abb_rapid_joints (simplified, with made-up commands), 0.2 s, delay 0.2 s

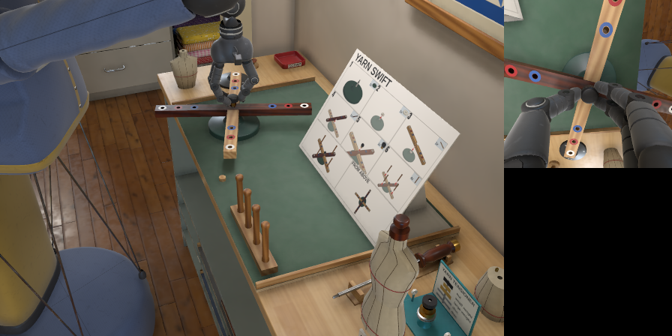R joints 110 8 -101 113 -75 15 0, 585 141 115, 0 -1 -100, -97 -26 1, 20, tips 0 -22 177, 15 20 178, -15 21 178. Torso joints 584. Camera 759 -1192 862, -8 80 -60, 100 8 -2
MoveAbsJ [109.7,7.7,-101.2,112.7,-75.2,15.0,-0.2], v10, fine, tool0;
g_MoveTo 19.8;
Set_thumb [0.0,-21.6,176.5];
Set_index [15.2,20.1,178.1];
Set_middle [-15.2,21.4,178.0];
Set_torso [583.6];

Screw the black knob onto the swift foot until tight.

MoveAbsJ [109.7,8.1,-101.3,112.9,-74.8,14.9,41.4], v10, fine, tool0;
g_MoveTo 4.9;
Set_thumb [0.0,-10.7,172.6];
Set_index [15.2,11.4,175.0];
Set_middle [-15.2,11.2,174.8];
